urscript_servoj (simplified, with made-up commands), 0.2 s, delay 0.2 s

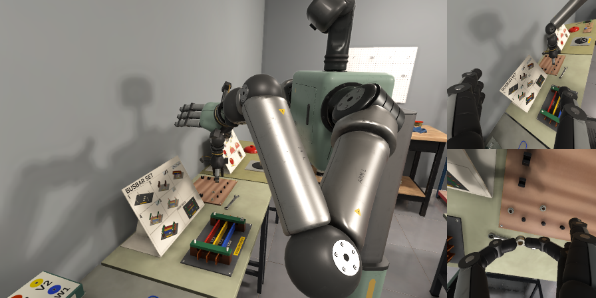R joints 71 78 -102 97 -60 -7 -160, 397 -504 953, -1 0 -100, -6 -100 0, 11, tips 0 -17 129, 23 84 142, 0 12 131, -23 84 143. L joints 41 49 -11 144 -69 0 162, 434 46 1381, 37 -85 -37, -88 -21 -42, 126, tips 0 76 145, 23 -74 147, 0 -74 147, -23 -74 147. Torso joints 932. Base. Camera 395 782 1548, -2 -95 -31, -100 2 1
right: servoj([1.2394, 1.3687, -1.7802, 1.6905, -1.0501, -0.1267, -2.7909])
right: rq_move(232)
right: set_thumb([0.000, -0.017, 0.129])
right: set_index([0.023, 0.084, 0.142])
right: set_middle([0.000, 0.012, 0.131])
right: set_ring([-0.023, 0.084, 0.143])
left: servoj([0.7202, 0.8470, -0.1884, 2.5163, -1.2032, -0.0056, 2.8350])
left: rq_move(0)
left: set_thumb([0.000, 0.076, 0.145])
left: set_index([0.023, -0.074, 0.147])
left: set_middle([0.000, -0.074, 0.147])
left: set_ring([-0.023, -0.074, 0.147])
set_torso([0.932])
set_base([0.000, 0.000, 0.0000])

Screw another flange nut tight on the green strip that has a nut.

right: servoj([1.2754, 1.2391, -1.8176, 1.8554, -1.0909, -0.2205, -2.7786])
right: rq_move(255)
right: set_thumb([0.000, -0.012, 0.126])
right: set_index([0.023, 0.081, 0.144])
right: set_middle([0.000, 0.003, 0.126])
right: set_ring([-0.023, 0.081, 0.144])
left: servoj([0.7186, 0.8475, -0.1877, 2.5173, -1.2026, -0.0060, 2.8344])
set_base([0.000, 0.000, 0.0002])
